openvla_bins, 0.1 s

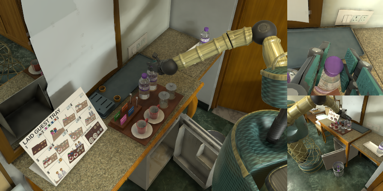R 53 -180 1809, -36 -13 92, 89 -33 30, 30. Base. Camera 2178, 0 -68 -74

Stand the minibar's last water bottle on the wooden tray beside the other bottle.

128 129 130 128 128 128 2 128 128 128
